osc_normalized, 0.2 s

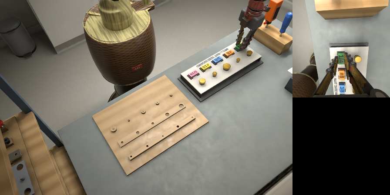R 421 474 72, -5 -3 -100, 99 11 -5, 21. Base. Camera 1026 -256 891, -55 19 -81, 45 89 -9

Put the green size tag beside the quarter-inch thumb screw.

[-0.004, -0.010, -0.008, 0.030, -0.039, 0.000, 1.00, 0.000, 0.000, 0.000]
